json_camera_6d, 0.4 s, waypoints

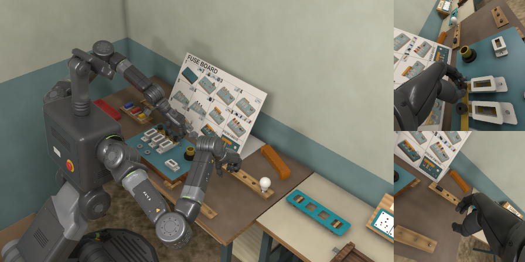R 107 152 1590, -1 78 62, 74 -41 53, 31, tips 15 24 124, 23 69 125, 6 70 125, -10 40 66, -22 39 60. L -95 26 1909, 0 79 62, -92 -24 31, 16, tips 16 -31 124, 24 -63 126, 6 -60 124, -10 -43 56, -22 -41 51. Base. Camera 1272, 1 -79 -62
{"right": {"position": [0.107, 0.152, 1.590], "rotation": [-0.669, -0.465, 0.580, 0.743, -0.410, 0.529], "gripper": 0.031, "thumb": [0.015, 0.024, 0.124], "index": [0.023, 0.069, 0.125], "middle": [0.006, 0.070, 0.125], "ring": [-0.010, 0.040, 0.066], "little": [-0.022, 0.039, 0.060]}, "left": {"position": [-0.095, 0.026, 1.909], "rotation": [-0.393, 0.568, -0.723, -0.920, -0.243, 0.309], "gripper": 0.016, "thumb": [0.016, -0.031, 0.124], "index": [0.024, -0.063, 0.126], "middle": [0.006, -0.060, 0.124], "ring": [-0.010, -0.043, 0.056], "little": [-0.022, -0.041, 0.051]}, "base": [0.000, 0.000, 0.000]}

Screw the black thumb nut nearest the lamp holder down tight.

{"right": {"position": [0.107, 0.152, 1.591], "rotation": [-0.669, -0.464, 0.580, 0.743, -0.410, 0.529], "gripper": 0.031, "thumb": [0.015, 0.024, 0.124], "index": [0.023, 0.069, 0.125], "middle": [0.006, 0.071, 0.125], "ring": [-0.010, 0.040, 0.066], "little": [-0.021, 0.039, 0.060]}, "left": {"position": [-0.093, 0.026, 1.908], "rotation": [-0.417, 0.559, -0.717, -0.909, -0.265, 0.322], "gripper": 0.016, "thumb": [0.016, -0.030, 0.124], "index": [0.024, -0.064, 0.126], "middle": [0.006, -0.061, 0.124], "ring": [-0.010, -0.043, 0.056], "little": [-0.021, -0.041, 0.051]}, "base": [0.000, 0.000, 0.000]}
